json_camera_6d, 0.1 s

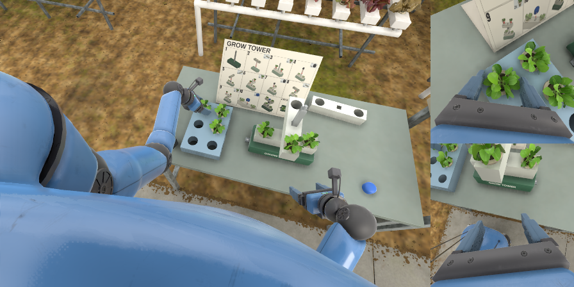R 297 151 690, -7 -10 99, 99 -12 6, 80. L -55 -178 1004, 48 10 87, 51 77 -37, 74. Base. Camera 891, 0 -44 -90
{"right": {"position": [0.297, 0.151, 0.690], "rotation": [-0.113, -0.987, -0.111, 0.991, -0.120, 0.059], "gripper": 0.080}, "left": {"position": [-0.055, -0.178, 1.004], "rotation": [0.714, -0.624, -0.318, 0.511, 0.774, -0.374], "gripper": 0.074}, "base": [0.000, 0.000, 0.000]}

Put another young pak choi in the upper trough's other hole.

{"right": {"position": [0.297, 0.151, 0.690], "rotation": [-0.113, -0.987, -0.110, 0.991, -0.120, 0.059], "gripper": 0.080}, "left": {"position": [-0.055, -0.184, 0.992], "rotation": [0.714, -0.625, -0.317, 0.511, 0.774, -0.374], "gripper": 0.072}, "base": [0.000, 0.000, 0.000]}
